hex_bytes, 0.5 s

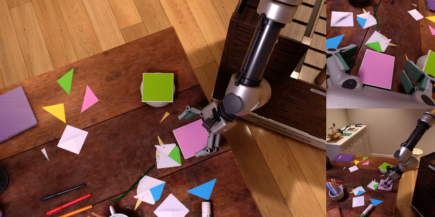R 50 1133 315, -61 75 -26, -38 0 93, 112. Camera 1934, -3 94 34, 100 3 0

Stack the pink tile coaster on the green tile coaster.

7637FA9337EF80C7F45B8
